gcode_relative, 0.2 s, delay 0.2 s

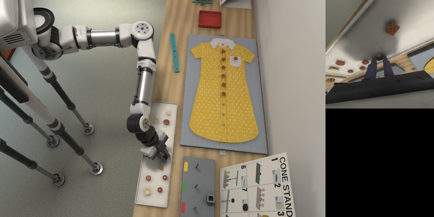R 546 -486 22, 32 -41 -85, 78 62 0, 18. Base. Camera 438 -766 984, 16 46 -88, 94 -33 0

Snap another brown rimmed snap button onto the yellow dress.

G91 G1 X31.9 Y13.6 Z20.6 A0.0 B0.0 C2.1 S0.0
